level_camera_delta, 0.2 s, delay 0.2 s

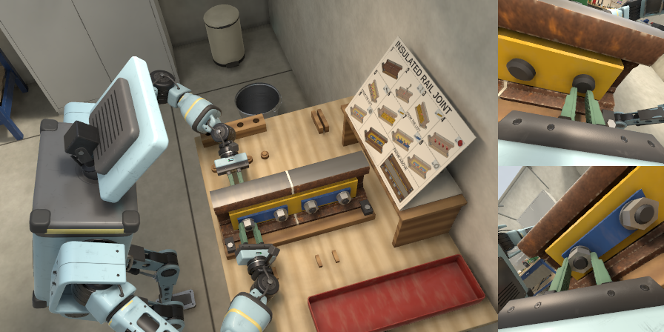R -146 1217 679, -23 0 97, 86 46 20, 36. L -178 1219 820, 21 43 -88, -97 -1 -24, 16. Base. Camera 1316, -9 79 60, 99 12 0

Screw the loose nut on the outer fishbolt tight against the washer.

R498497500478500599492 L500500494500500500500 B500500500
